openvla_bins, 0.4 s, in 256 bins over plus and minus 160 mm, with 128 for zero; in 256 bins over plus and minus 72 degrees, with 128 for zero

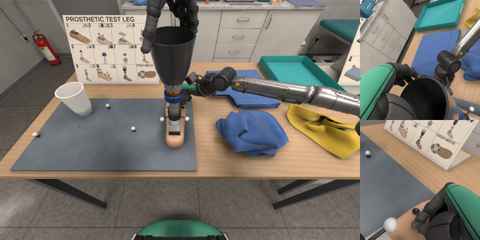R -18 -47 567, -42 73 54, -49 -69 54, 0, tips 9 51 121, 18 48 125, 6 44 73, -10 41 66, -22 39 59. L -17 -162 283, -1 64 76, -68 55 -47, 96, tips 15 15 122, 21 -110 122, 4 -109 124, -12 -110 120, -28 -108 100. Base. Head 0 42. Camera 1267, 0 -64 -77

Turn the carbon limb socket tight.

128 128 128 128 128 128 0 128 128 128 128 128 128 128 128 128 128 128 128 128 128 128 128 127 129 129 81 71 250 128 122 130 128 133 131 128 134 129 128 135 129 128 135 132 128 128 128 128 128
